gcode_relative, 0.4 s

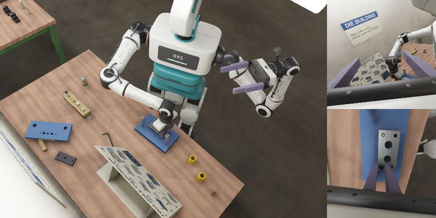R 394 36 60, -1 1 -100, -90 43 1, 19. L 282 251 491, 51 -85 -15, -85 -47 -22, 128. Base. Camera 1012 154 1283, -53 -12 -84, -32 94 7

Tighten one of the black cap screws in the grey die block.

T1 G91 G1 X0.0 Y0.0 Z0.0 A0.0 B0.0 C0.3 S0.2
